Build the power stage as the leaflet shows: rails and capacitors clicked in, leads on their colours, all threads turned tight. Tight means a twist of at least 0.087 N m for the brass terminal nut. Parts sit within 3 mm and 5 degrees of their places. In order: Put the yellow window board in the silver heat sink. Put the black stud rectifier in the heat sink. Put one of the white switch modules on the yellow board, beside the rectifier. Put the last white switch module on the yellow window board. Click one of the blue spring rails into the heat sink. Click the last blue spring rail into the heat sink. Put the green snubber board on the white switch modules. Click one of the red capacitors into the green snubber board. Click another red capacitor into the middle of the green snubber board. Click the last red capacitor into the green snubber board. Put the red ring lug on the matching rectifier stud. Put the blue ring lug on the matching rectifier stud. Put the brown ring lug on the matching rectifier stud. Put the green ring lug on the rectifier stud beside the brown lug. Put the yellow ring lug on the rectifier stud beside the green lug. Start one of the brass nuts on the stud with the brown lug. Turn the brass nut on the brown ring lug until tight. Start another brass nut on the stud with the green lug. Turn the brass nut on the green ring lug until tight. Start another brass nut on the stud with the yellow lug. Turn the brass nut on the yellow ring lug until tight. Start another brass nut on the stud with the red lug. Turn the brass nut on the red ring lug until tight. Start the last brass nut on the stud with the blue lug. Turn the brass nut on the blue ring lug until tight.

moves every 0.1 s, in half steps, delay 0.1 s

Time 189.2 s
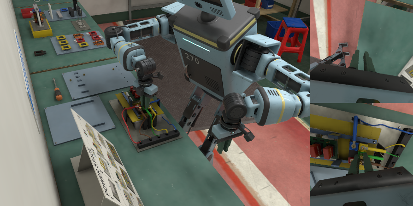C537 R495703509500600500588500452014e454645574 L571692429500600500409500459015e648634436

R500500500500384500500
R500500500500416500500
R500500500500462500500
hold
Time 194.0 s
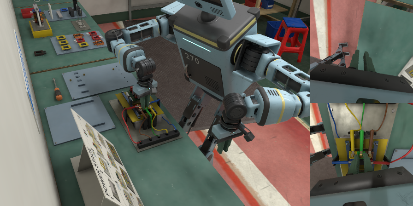C537 R495704509500600500439500420014e455650575 L571693429500600500409500459015e648634436

R500500500500380500500
R500500500500380500500
R500500500500382500500
R500498500498382501500e497486499
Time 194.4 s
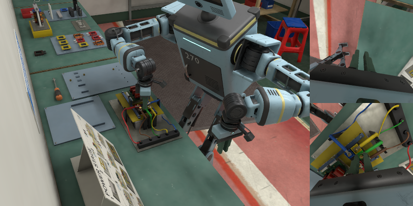C537 R495703509500600500525500403014e454647575 L571693429500600500409500459015e648633436

R500500500498382501500
R500500500500382500500
R500498500500382500500
R500500500500382500500e499488498
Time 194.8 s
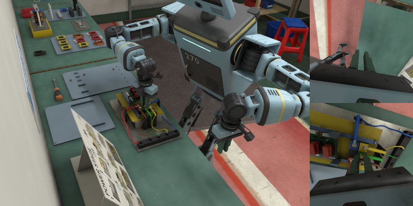C537 R495703509500600499591500459014e454645574 L571692429500600500409500459015e648634436

R500502500500392500500
R500500500500430500500
R500500500500474500500
R499500498500496500500
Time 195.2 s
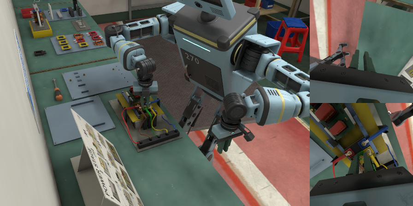C537 R495703509500600500599500510014e454644574 L571693429500600500409500459015e648634436

hold
R500500500500506500486
R500500500500546500500
R500500500500590500500
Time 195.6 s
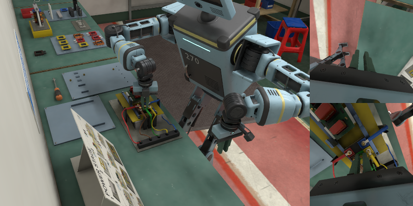C537 R495703509500600500600500496009e454644574 L571693429500600500409500459015e648634436

R500500500500612500500e501504502
R500500500500618500500
R500500500500618500500
R500500500500620500500e500508500
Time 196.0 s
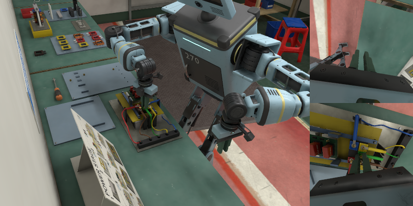C537 R495703509500600500561500421009e454646574 L571693429500600500409500459015e648633436

R500500500500618500500
R500500500500618500500
R500500500500618500500
R501500502500618500500e501508502
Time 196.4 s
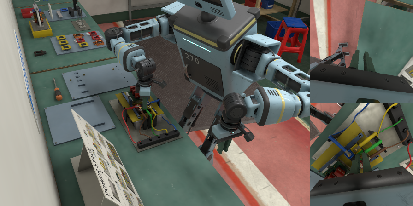C537 R495703509500600500477500403009e454649575 L571693429500600500409500459015e648634436

R500500500500618500500
R500500500500620500500
R500500500500620500500e503510501
R500500500500616500500
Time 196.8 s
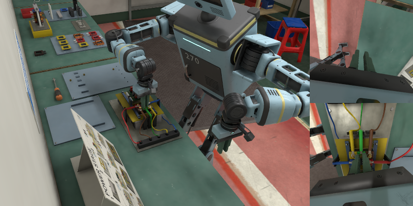C537 R494704509500600500410499457009e455651575 L571693429500600500409500459015e648633436

R500500500500618500500
R500500500500618500500e501512502
R500500500500618500500
R500500500500618500500
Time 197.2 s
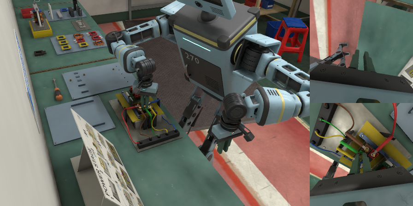C537 R494704509500600500410500543009e455653575 L571693429500600500409500459015e648633436

R502500499500618500500
R502500499500618500500e503512501
R500500500500620500500
R500500500498618501500
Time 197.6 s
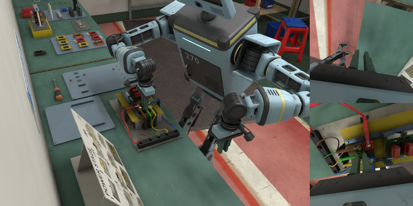C537 R495704509500600500478500597009e456657575 L571692429500600500409500459015e648633436

R500500500498618501500
R500500500500612500500e504514501
R500500500500572500500
R500500500500528500500
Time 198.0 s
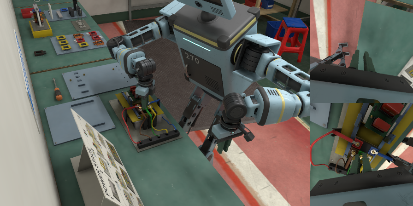C537 R495704509499600500551501586009e457660575 L571693429500600500409500459015e648633436

hold
hold
R500500500500448500510
R500500500500400500505
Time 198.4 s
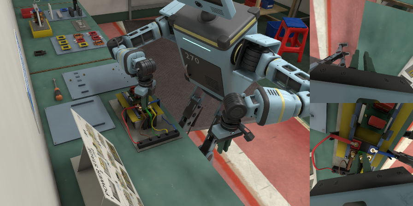C537 R495704509499600500539501592013e457660575 L571693429500600500409500459015e648633436

R500500500500384500500
R500500500500382500500e492478501
R500500500500380500500
R500500500500382500500
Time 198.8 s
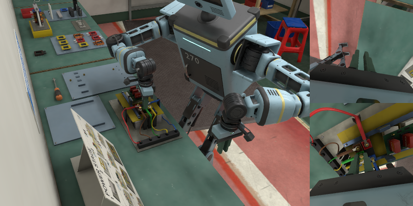C537 R495704509499600499444500583014e456656575 L571693429500600500409500459015e648634436

R500498500502382499500
R501500502502382499500e497480497
R500500500500382500500
R500500500500382500500
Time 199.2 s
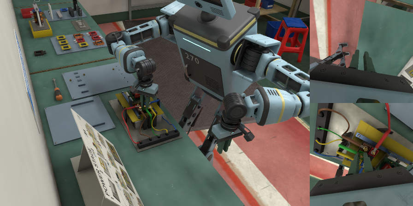C537 R495704509500600500402500519014e455652575 L571693429500600500409500459015e648634436

R500500500500382500500
R500500500500382500500e497484499
R500500500500382500500
R500500500500382500500
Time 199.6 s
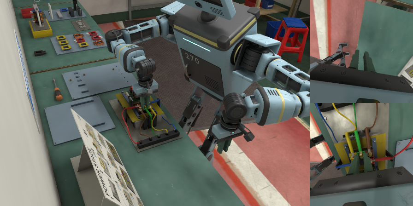C537 R495704509500600500424500435014e455650575 L571693429500600500409500459015e648634436

R500500500500384500500
R500500500500380500500e497484499
R500500500500380500500
R500498500500380500500
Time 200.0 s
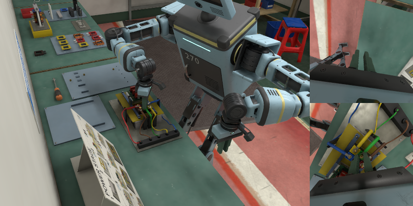C537 R495704509500600500503500400014e454647575 L571693429500600500409500459015e648634436

R500500500500382500500
R500500500500384500500e499486498
R500500500500384500500
R500500500500386500500
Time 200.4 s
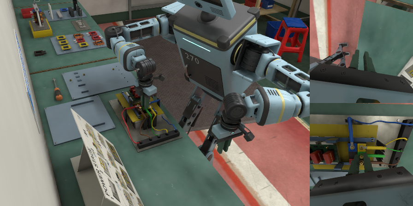C537 R495703509499600500579500438014e454645574 L571692429500600500409500459015e648634436

R500502500500386500500
R500500500500390500500e498486501
R500500500500424500500
hold
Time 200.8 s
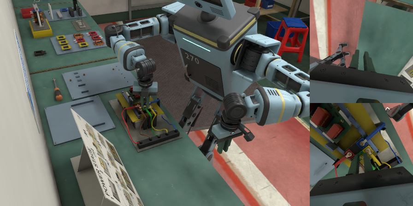C537 R495704509499600500600501508014e454643574 L571692429500600500409500459015e648634436

R500500500500496500500
hold
R500500500500504500486
R500500500500540500500
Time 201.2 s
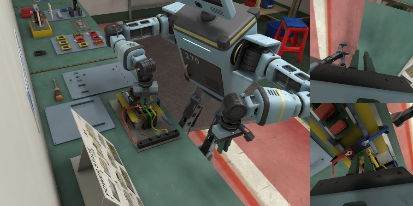C537 R495704509499600500600501509010e454643574 L571693429500600500409500459015e648634436

R500500500500586500500
R500500500500612500500
R500500500500616500500
R500500500500616500500e499502503
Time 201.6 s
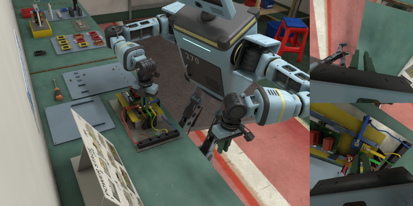C537 R495704509499600500579500439009e454646574 L571693429500600500409500459015e648634436

R500500500500618500500
R500500500500618500500
R500500500500620500500
R500500500500618500500
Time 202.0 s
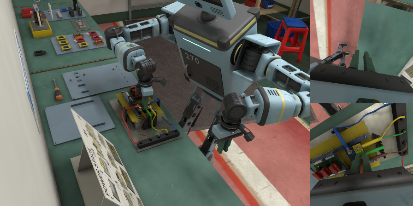C537 R495704509500600500491500400009e454647575 L571693429500600500409500459015e648634436

R500500500500618500500e502508499
R500500500500618500500
R500500500500618500500
R500500500500618500500e501510502
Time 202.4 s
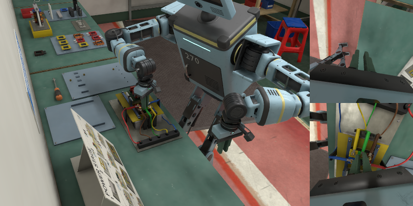C537 R495704509500600500417500444009e455650575 L571693429500600500409500459015e648634436

R500500500500616500500
R500500500500618500500
R500500500500618500500
R500500500500618500500e503510501
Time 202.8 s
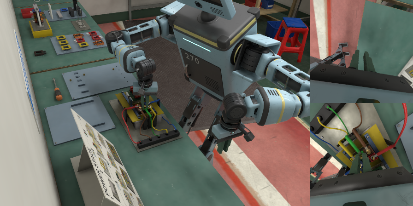C537 R494704509500600500402500519009e455653575 L571693429500600500409500459015e648634436

R500500500500616500500
R500500500500604500500
R500500500500588500500
R500500500500554500500
